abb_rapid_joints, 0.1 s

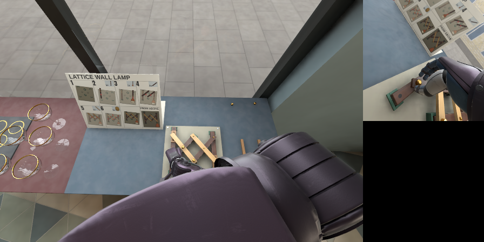R joints -16 22 -48 115 -29 -66 57, 265 -42 57, 0 0 -100, 100 2 0, 22, tips 13 22 105, 20 57 105, 5 57 105, -9 34 55, -18 33 50. Torso joints 848. Base. Head -22 63. Camera 108 -26 749, 42 -17 -89, -38 -92 0
MoveAbsJ [-16.1,22.1,-48.0,115.4,-28.6,-66.1,57.2], vmax, fine, tool0;
g_MoveTo 22.4;
Set_thumb [13.4,21.6,104.9];
Set_index [20.0,56.5,105.0];
Set_middle [4.8,56.7,104.7];
Set_ring [-8.7,34.1,55.4];
Set_little [-17.8,33.0,50.1];
Set_torso [847.9];
Set_base [0.0,0.0,0.0];
Set_head [-22.4,62.9];

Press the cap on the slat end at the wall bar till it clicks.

MoveAbsJ [-16.2,21.9,-48.0,114.1,-28.9,-65.0,57.9], vmax, fine, tool0;
Set_thumb [13.2,21.8,104.9];
Set_index [20.0,56.6,105.0];
Set_middle [4.8,56.8,104.7];
Set_ring [-8.7,34.1,54.9];
Set_little [-17.5,33.1,50.2];
